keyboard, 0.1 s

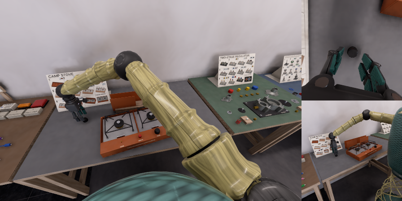R -512 634 522, 0 100 -1, 20 -1 -98, 54. Base. Head -18 43. Camera 694, 0 68 74, 100 0 0

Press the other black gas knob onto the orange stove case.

-
